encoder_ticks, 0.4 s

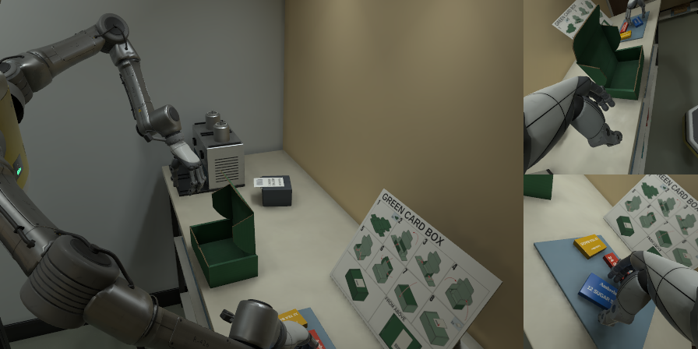R joints 46 70 -88 66 -28 18 111, 646 -482 854, 0 1 -100, 91 42 0, 70, tips 12 8 134, 25 94 135, 6 94 136, -11 94 131. L joints 99 62 -137 119 27 -10 77, 545 189 984, -17 4 -99, -67 73 14, 52, tips 13 -17 134, 25 -85 135, 6 -85 135, -12 -85 132. Torso joints 840. Base. Camera 376 -1119 1651, 29 85 -43, 95 -32 -1
2575,2839,1042,2794,1729,2251,3312,70,12,8,134,25,94,135,6,94,136,-11,94,131,3171,2749,485,3402,2357,1930,2930,52,13,-17,134,25,-85,135,6,-85,135,-12,-85,132,840,0,0,2048

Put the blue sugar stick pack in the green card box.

2561,2826,1053,2779,1734,2248,3297,70,11,8,134,25,94,135,7,94,135,-11,94,131,3171,2749,485,3402,2358,1931,2930,52,13,-17,134,25,-85,135,6,-85,135,-12,-85,132,840,0,0,2048
